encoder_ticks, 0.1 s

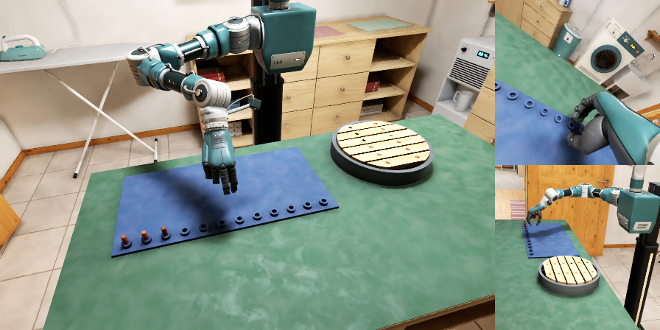R joints 76 69 -78 104 58 -62 48, 583 -311 112, 2 1 -100, 99 -11 2, 27, tips 15 26 124, 24 68 125, 6 68 125, -10 40 66, -22 39 59. Torso joints 657. Base. Camera 1127 -379 586, -78 17 -61, 24 97 -4
2912,2837,1161,3232,2709,1347,2589,27,15,26,124,24,68,125,6,68,125,-10,40,66,-22,39,59,657,0,0,2048

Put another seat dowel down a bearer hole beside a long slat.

2905,2857,1175,3148,2740,1371,2527,27,15,26,125,24,68,125,6,68,125,-10,40,65,-21,39,59,657,0,0,2048
